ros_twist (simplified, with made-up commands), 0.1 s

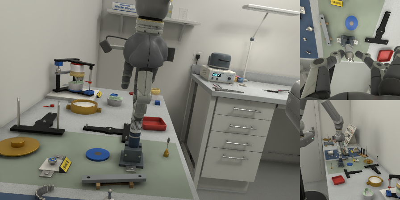R 481 -35 1007, 4 -8 -100, 45 -89 8, 32, tips 0 -29 176, 30 124 157, 0 27 178, -30 119 162. Camera 293 502 1181, 28 -92 -26, -94 -32 13

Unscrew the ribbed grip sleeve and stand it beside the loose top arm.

twist: {linear: {x: -0.005, y: 0.000, z: 0.002}, angular: {x: -0.07, y: -0.03, z: -2.13}}
gripper: {position: 0.032}
thumb: {thumb_x: 0.000, thumb_y: 0.000, thumb_z: 0.000}
index: {index_x: 0.000, index_y: 0.000, index_z: 0.000}
middle: {middle_x: 0.000, middle_y: 0.000, middle_z: 0.000}
ring: {ring_x: 0.000, ring_y: 0.000, ring_z: 0.000}
